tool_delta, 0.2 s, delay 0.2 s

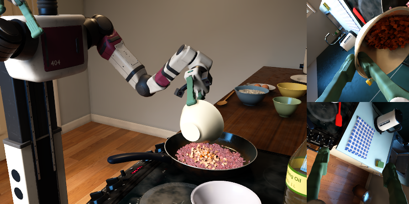R -286 28 668, 42 74 -53, -31 -43 -85, 100. L 114 265 828, -21 39 -90, 52 82 23, 2. Camera 461, 0 30 95, 100 0 0

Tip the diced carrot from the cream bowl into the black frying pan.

R500500499500500500500 L495514472530490490498
